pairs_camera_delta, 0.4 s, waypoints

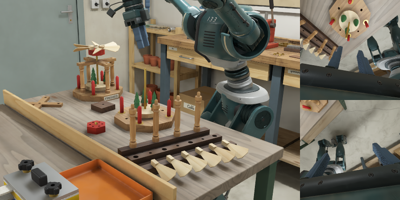R -30 -444 1769, 0 95 32, -28 -30 91, 110. L -24 -197 1269, 25 94 21, 36 -30 88, 38. Base. Camera 500, 1 -95 -32

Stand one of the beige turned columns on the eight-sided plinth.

R: position x=+1 y=-1 z=-1 | L: position x=-10 y=+54 z=-98 rotation rx=+2.0 ry=-1.7 rz=+5.0 | base forward=+0 left=+0 turn_left=+0.0
